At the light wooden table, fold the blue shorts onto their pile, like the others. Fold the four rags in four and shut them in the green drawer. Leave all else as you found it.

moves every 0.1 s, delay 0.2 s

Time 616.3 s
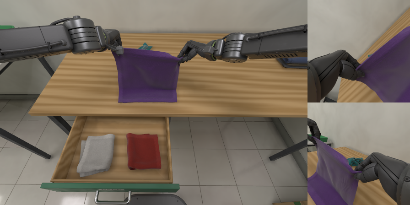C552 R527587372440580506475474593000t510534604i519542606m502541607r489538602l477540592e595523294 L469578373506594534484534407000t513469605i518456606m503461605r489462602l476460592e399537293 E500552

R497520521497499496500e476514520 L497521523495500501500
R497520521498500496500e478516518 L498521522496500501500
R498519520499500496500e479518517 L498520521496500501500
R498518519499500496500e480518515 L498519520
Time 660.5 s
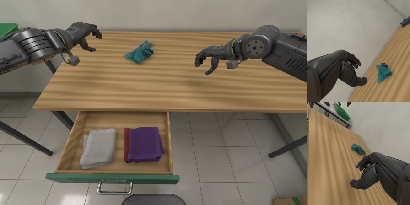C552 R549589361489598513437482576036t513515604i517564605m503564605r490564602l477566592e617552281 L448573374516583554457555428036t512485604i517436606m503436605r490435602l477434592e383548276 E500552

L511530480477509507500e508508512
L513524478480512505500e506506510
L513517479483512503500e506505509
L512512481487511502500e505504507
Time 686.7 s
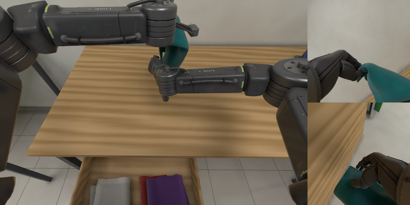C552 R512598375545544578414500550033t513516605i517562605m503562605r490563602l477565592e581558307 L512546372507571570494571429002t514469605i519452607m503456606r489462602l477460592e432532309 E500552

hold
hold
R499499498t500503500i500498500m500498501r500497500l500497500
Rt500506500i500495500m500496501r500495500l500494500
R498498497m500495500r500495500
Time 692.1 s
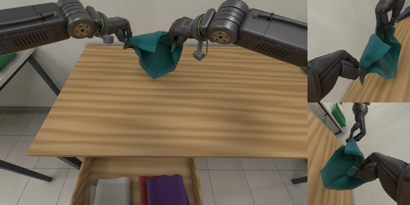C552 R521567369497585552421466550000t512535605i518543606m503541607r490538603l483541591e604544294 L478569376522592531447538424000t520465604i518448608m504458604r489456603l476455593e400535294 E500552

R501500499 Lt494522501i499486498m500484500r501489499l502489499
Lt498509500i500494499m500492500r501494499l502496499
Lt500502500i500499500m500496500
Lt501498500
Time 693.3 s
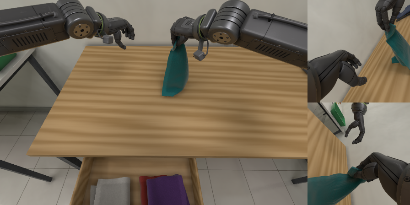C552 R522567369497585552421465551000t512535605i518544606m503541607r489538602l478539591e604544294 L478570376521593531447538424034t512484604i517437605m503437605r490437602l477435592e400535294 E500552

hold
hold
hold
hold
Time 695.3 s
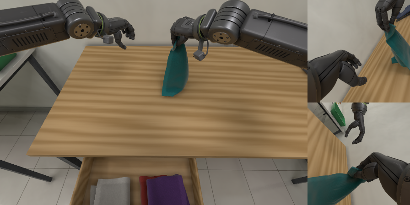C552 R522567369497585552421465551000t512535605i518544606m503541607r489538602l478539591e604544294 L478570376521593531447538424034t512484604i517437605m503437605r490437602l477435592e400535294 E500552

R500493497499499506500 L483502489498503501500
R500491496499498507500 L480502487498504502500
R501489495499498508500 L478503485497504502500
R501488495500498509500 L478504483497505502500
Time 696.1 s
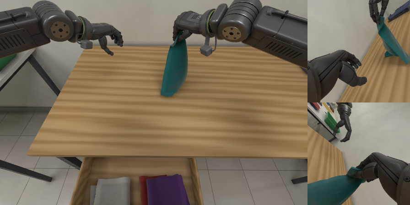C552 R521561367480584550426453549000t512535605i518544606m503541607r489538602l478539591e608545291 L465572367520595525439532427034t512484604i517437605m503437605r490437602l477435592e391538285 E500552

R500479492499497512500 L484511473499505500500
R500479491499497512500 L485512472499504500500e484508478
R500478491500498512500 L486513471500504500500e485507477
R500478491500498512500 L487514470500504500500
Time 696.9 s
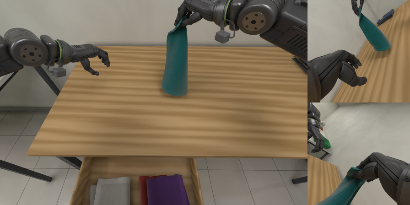C552 R521546362454575548440434545000t512536605i518544606m503541607r489538602l478539591e612546286 L455581348523595522431532435034t512484604i517437605m503437605r490437602l477435592e379544268 E500552

R499477490502499509500 L495515473500504501500
R500478490502499508500 L496514475
R500481491502499507500 L498513477500503500500
R500484492502499506500e502497497 L499511480
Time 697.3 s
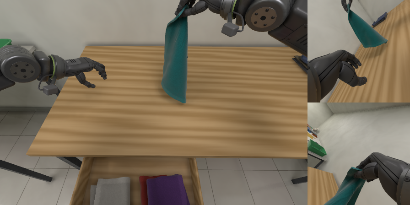C552 R520538359445568549447427543000t512536605i518544606m503541607r489538602l478539591e613546285 L453587339523595521428531438034t512484604i517437605m503437605r490437602l477435592e376548261 E500552

R499490495 L500506487
hold
R500498498500500501500 L501500498
hold
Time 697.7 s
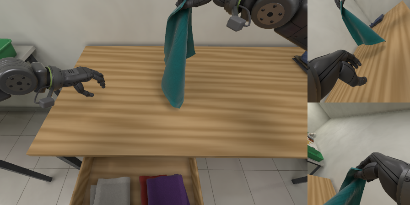C552 R520533357442565549450424541000t512536605i518544606m503541607r489538602l478539591e614545284 L453589334524595520427531439034t512484604i517437605m503437605r490437602l477435592e374549257 E500552

hold
hold
hold
hold
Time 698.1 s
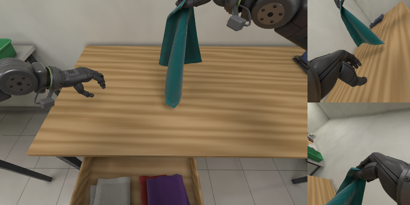C552 R520533357441564549451423541000t512536605i518544606m503541607r489538602l478539591e614545284 L453589334524595520427531439034t512484604i517437605m503437605r490437602l477435592e374549257 E500552

hold
hold
hold
hold
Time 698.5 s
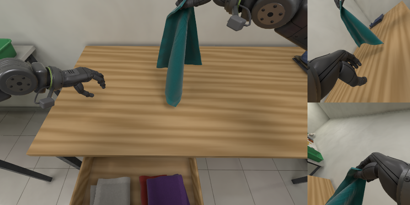C552 R520533357441564549451423541000t512536605i518544606m503541607r489538602l478539591e614545284 L453589334524595520427531439034t512484604i517437605m503437605r490437602l477435592e375549257 E500552

hold
hold
hold
hold
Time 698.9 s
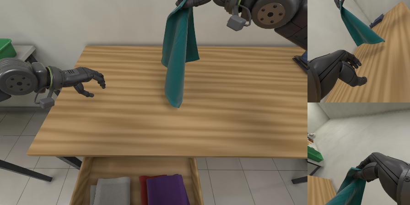C552 R520533357441564549451423541000t512536605i518544606m503541607r489538602l478539591e614545284 L453589334524595520427531439034t512484604i517437605m503437605r490437602l477435592e375549257 E500552

hold
hold
hold
hold
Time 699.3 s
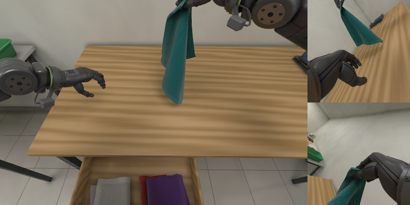C552 R520533357441564549451423541000t512536605i518544606m503541607r489538602l478539591e614545284 L453589334524595520427531439034t512484604i517437605m503437605r490437602l477435592e375549257 E500552

hold
hold
hold
hold
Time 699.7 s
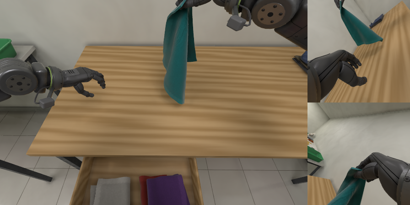C552 R520533357441564549451423541000t512536605i518544606m503541607r489538602l478539591e614545284 L453589334524595520427531439034t512484604i517437605m503437605r490437602l477435592e375549257 E500552

hold
hold
hold
hold
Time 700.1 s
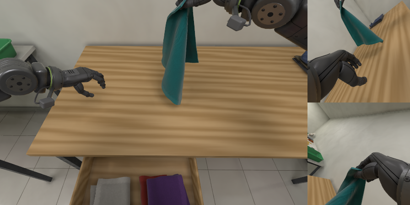C552 R520533357441564549451423541000t512536605i518544606m503541607r489538602l478539591e614545284 L453589334524595520427531439034t512484604i517437605m503437605r490437602l477435592e375549257 E500552

hold
hold
hold
hold
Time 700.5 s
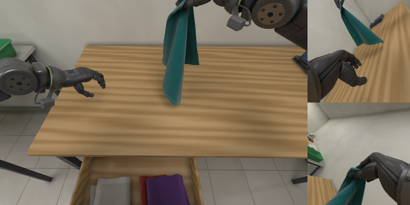C552 R520533357441564549451423541000t512536605i518544606m503541607r489538602l478539591e614545284 L453589334524595520427531439034t512484604i517437605m503437605r490437602l477435592e375549257 E500552

hold
hold
hold
hold
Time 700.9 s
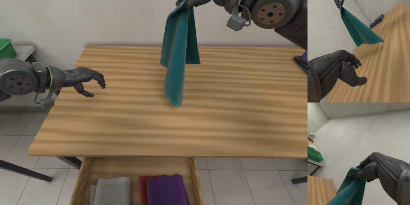C552 R520533357441564549451423541000t512536605i518544606m503541607r489538602l478539591e614545284 L453589334524595520427531439034t512484604i517437605m503437605r490437602l477435592e375549257 E500552

hold
hold
hold
hold
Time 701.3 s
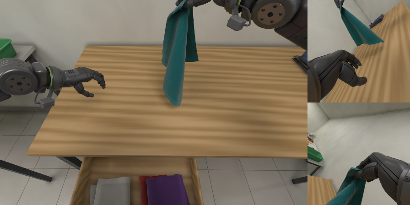C552 R520533357441564549451423541000t512536605i518544606m503541607r489538602l478539591e614545284 L453589334524595520427531439034t512484604i517437605m503437605r490437602l477435592e375549257 E500552

hold
hold
hold
hold
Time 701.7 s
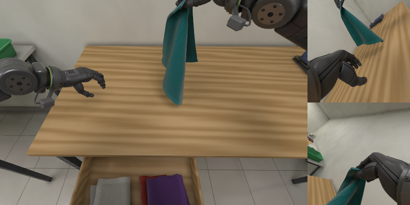C552 R520533357441564549451423541000t512536605i518544606m503541607r489538602l478539591e614545284 L453589334524595520427531439034t512484604i517437605m503437605r490437602l477435592e375549257 E500552

hold
hold
hold
hold
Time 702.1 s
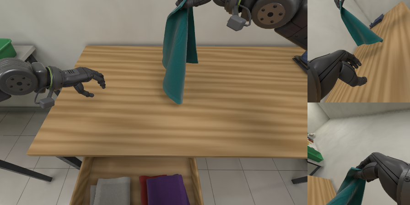C552 R520533357441564549451423541000t512536605i518544606m503541607r489538602l478539591e614545284 L453589334524595520427531439034t512484604i517437605m503437605r490437602l477435592e375549257 E500552

hold
hold
hold
hold
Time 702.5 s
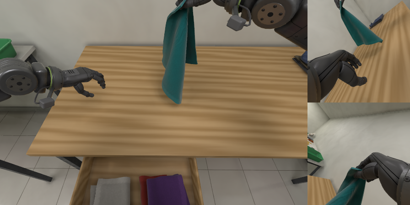C552 R520533357441564549451423541000t512536605i518544606m503541607r489538602l478539591e614545284 L453589334524595520427531439034t512484604i517437605m503437605r490437602l477435592e375549257 E500552

hold
hold
hold
hold
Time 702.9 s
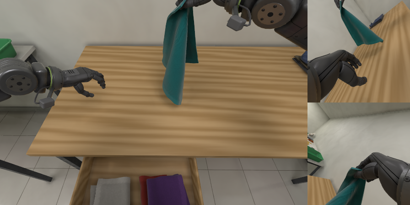C552 R520533357441564549451423541000t512536605i518544606m503541607r489538602l478539591e614545284 L453589334524595520427531439034t512484604i517437605m503437605r490437602l477435592e375549257 E500552

hold
hold
hold
hold
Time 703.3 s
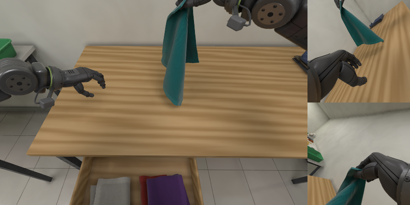C552 R520533357441564549451423541000t512536605i518544606m503541607r489538602l478539591e614545284 L453589334524595520427531439034t512484604i517437605m503437605r490437602l477435592e375549257 E500552

hold
hold
hold
hold
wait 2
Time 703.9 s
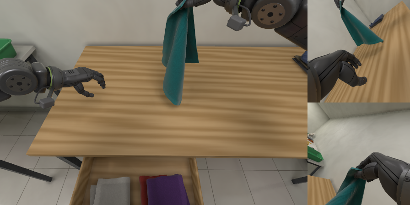C552 R520533357441564549451423541000t512536605i518544606m503541607r489538602l478539591e614545284 L453589334524595520427531439034t512484604i517437605m503437605r490437602l477435592e375549257 E500552

hold
hold
hold
hold
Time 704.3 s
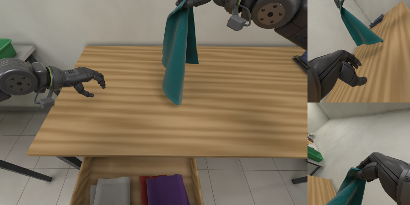C552 R520533357441564549451423541000t512536605i518544606m503541607r489538602l478539591e614545284 L453589334524595520427531439034t512484604i517437605m503437605r490437602l477435592e375549257 E500552

R501499499500499500500 L501498500498500499500t500501500i500499500m500499500r500499500l500499500
R501499498500498500500 L502497502496500497500
R501499497500497500500 L504496504494499496500r500499500
R502500497500496500500 L505495505493498495500
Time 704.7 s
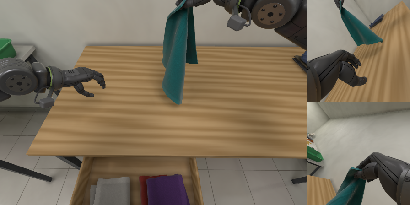C552 R520533357441564549450423541000t512536605i518544606m503541607r489538602l478539591e614545284 L453589334524595519427531438035t512484604i517437605m503437605r490437602l477435592e375549258 E500552

R502500497500495500500 L505495506492498495500
R502499497500495500500 L506495506492498495500
R502499496500495500500 L507495507491498494500
R502500496500494500500 L508494508490497493500
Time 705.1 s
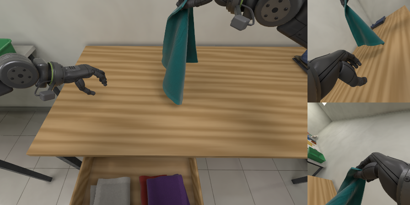C552 R520533356439565546448424539000t512536605i518544606m503541607r489538602l478539591e614546283 L455588336529595511430529434036t512485604i517436605m503436605r490436602l477434592e376548261 E500552

R502500496500494501500 L509493509489497493500e507495517
R503499496500493501500 L509493510489497493500e508494518
R503499496500493500500 L511494511489497493500
R503499495500493500500 L512495511489497492500
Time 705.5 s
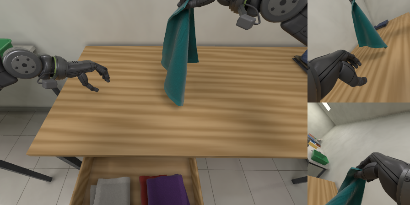C552 R521533355436564541446423535000t512536605i518544606m503541607r489538602l478539591e614549284 L458586338537593500435526429036t512485604i517436605m503436605r490436602l477434592e378547267 E500552

R502500495500493500500 L513496512488497492500
R502500495500493500500 L513496512488497492500
R502499495500492500500 L514497513487497492500
R503499496500492500500 L515498514487497491500
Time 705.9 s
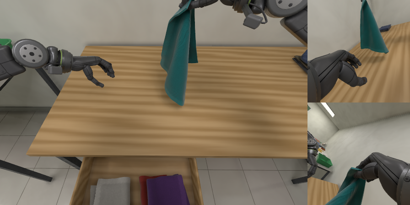C552 R521533354432564536443424531000t512536605i518544606m503541607r489538602l478539591e613553285 L462584342545588488439521423036t512485604i517436605m503436605r490436602l477434592e381546273 E500552

R503499496500492500500e497506503 L516499514488496491500
R503499496501493500500 L516499514489496490500
R502499495501493500500 L517500514490495490500
R502499495500493500500 L518501515490495489500
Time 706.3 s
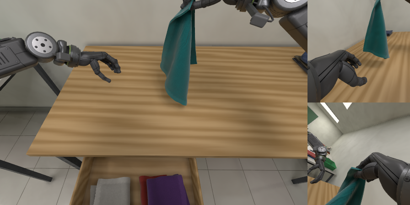C552 R522534352429565529440424525000t512536605i518544606m503541607r489538602l478539591e612555286 L467584347555580477444514418036t512485604i517436605m503436605r490436602l477434592e385547280 E500552

R502499496500492501500 L519501515491494489500
R503499496500492501500 L519501515491494489500
R503499496500493500500 L520501515492494490500
R502499495500493500500 L520501515492495490500
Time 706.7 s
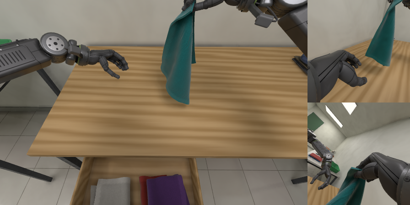C552 R523534351427564523439423520000t512536605i518544606m503541607r489538602l478539591e611558287 L474584353566569471451511413036t512485604i517436605m503436605r490436602l477434592e390551286 E500552

R502500496500494500500 L521501515492495491500
R502500496500494500500 L520500515492495491500e516517515
R502499496500494500500 L520501515493495491500e517520515
R501499496500494500500 L519501513493496492500e516521512
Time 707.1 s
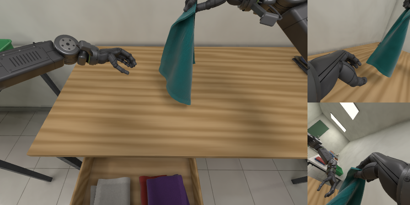C552 R524534350425564517438423514000t512536605i518544606m503541607r489538602l478539591e609559289 L482584358575558469458507410036t512485604i517436605m503436605r490436602l477434592e395555291 E500552

R501499496500495500500 L518500512494496492500e517518513
R501499497500496500500 L516500511494496493500e515516510
R501499497500496500500 L514501510495496494500e514514509
R501499497 L512500508496497495500
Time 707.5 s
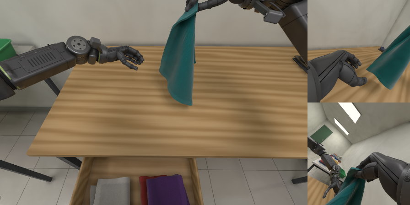C552 R524533349424564512437423511000t512536605i518544606m503541607r489538602l478539591e608559290 L488584363582547468462503407036t512485604i517436605m503436605r490436602l477434592e400561295 E500552

R500499498500498500500 L508500505497498497500
hold
hold
hold
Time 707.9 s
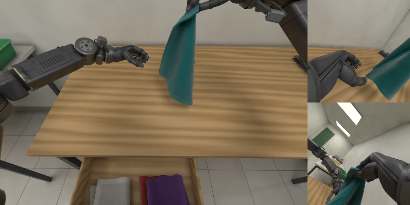C552 R525533348424564509436423509000t512536605i518544606m503542607r489538602l478539591e607560290 L492584366586541468465500406036t512485604i517436605m503436605r490436602l477434592e403563297 E500552

hold
hold
hold
hold
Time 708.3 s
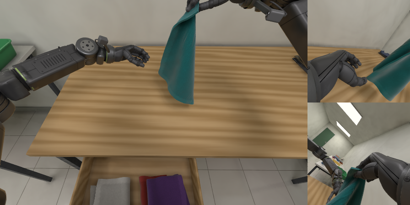C552 R524533348424564509436423508000t512536605i518544606m503542607r489538602l478539591e607560290 L493584366586541469466500406036t512485604i517436605m503436605r490436602l477434592e403563297 E500552

hold
hold
hold
hold
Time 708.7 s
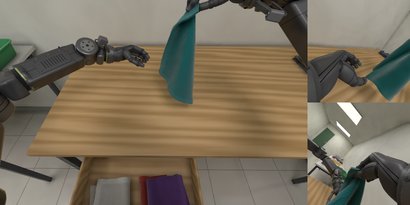C552 R524533348424564509436423508000t512536605i518544606m503542607r489538602l478539591e607560290 L493584366586541469466500406036t512485604i517436605m503436605r490436602l477434592e403563297 E500552

hold
hold
hold
hold
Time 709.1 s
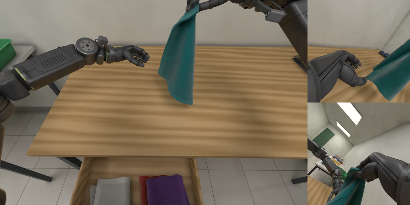C552 R524533348424564509436423508000t512536605i518544606m503542607r489538602l478539591e607560290 L493584366586541469466500406036t512485604i517436605m503436605r490436602l477434592e403563297 E500552

hold
hold
hold
hold
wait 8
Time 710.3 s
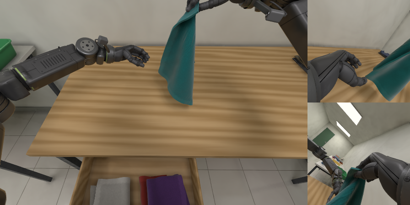C552 R524533348424564509436423508000t512536605i518544606m503542607r489538602l478539591e607560290 L493584366586541469466500406036t512485604i517436605m503436605r490436602l477434592e403563297 E500552

hold
hold
hold
hold
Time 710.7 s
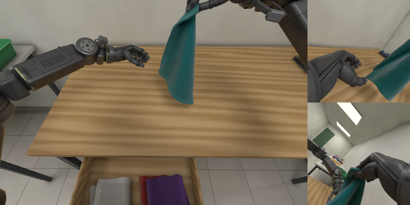C552 R524533348424564509436423508000t512536605i518544606m503542607r489538602l478539591e607560290 L493584366586541469466500406036t512485604i517436605m503436605r490436602l477434592e403563297 E500552

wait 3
L504501498
L508502498
L513504497
L515505497
L517506496
L519507495
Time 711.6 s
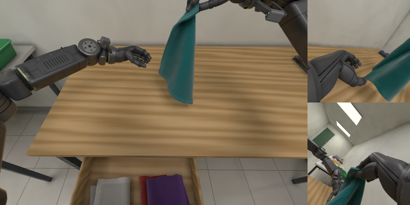C552 R524533348424564509436423508000t512536605i518544606m503542607r489538602l478539591e607560290 L496585366586541469466500406036t512485604i517436605m503436605r490436602l477434592e405564298 E500552

L520507494
L519508493
L519508492
L518508491
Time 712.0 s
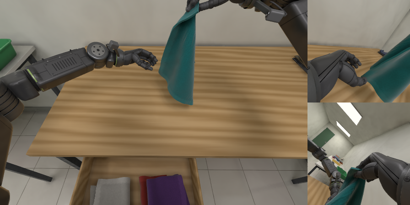C552 R524533348424564509436423508000t512536605i518544606m503542607r489538602l478539591e607560290 L502588365586541469466500406036t512485604i517436605m503436605r490436602l477434592e408565300 E500552

L516507491
L515506491
L513505491
L510505492e505499503
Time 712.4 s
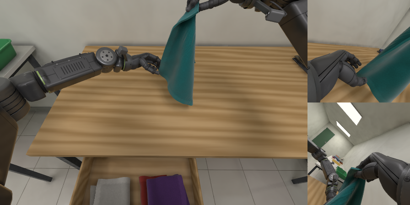C552 R524533348424564509436423508000t512536605i518544606m503542607r489538602l478539591e607560290 L508591362586541469466500406036t512485604i517436605m503436605r490436602l477434592e410566301 E500552

Le503499502
L502501496
hold
hold
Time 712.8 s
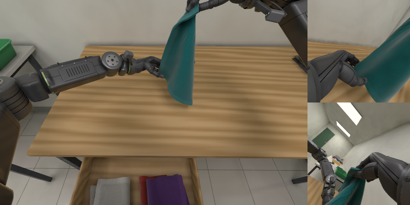C552 R524533348424564509436423508000t512536605i518544606m503542607r489538602l478539591e607560290 L512592360586541469466500406036t512485604i517436605m503436605r490436602l477434592e411565302 E500552

L500499499
hold
Lt500497500i500503500m500503500r500503500l500502500
Lt500495500i500505500m500505500r500505500l500504500
Li500505500r500505500l500504500
Lt500496500i500505500m500505500r500505500l500504500
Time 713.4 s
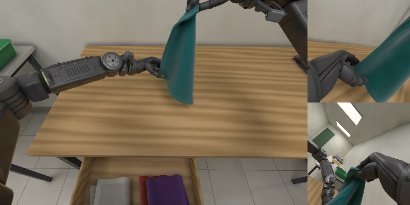C552 R524533348424564509436423508000t512536605i518544606m503542607r489538602l478539591e607559290 L512592360586541469466500406031t512483604i517439605m503439605r490439602l477436592e411565302 E500552

Lt500496500i500505500m500505500r500505500l500504500
Li500505500m500505500r500505500l500504500
Lt500496500i500505500m500505500r500505500l500505500
Lt500496500i500506500m500505500r500505500l500505500
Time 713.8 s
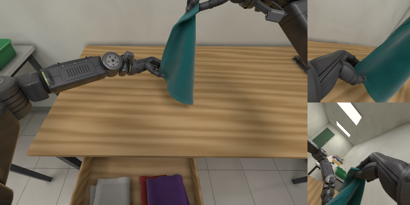C552 R524533348424564509436423508000t512536605i518544606m503542607r489538602l478539591e607559290 L512592360586541469466500406021t512478604i517445605m503445605r490445602l477441592e411565302 E500552

Lt500496500i500506500m500505500r500505500l500505500
Lt500496500i500506500m500505500r500505500l500505500
Lt500496500i500506500m500505500r500505500l500505500
Lt500496500i500506500m500505500r500505500l500505500
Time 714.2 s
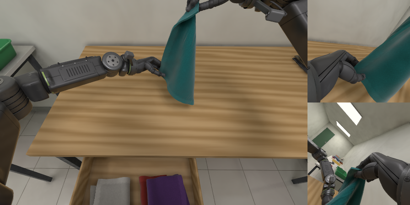C552 R524533348424564509436423508000t512536605i518544606m503542607r489538602l478539591e607559290 L512592360586541469466500406010t513474604i517452606m503451605r490451602l477447592e411565302 E500552

Lt500496500i500506499m500505500r500505500l500505500
Lt500495500i500507498m500505500r500505500l500506500
Lt500494500m500505500r500505500l500506500
Lt500496499m500506499r500505500l500506500
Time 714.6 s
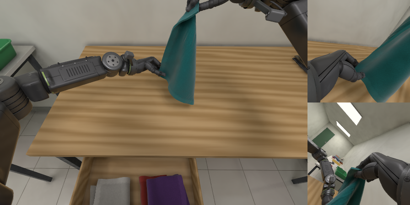C552 R524533348424564509436423508000t512536605i518544606m503542607r489538602l478539591e607559290 L512592360586541469466500406003t513471605i518456606m503456606r490457602l477453592e411565302 E500552

Lt501488497i499507498m500504498l500505500
Lt503472488i498516493m501508495
Lt505459477i497523488m501511493
Lt507457472i497526486m501513492
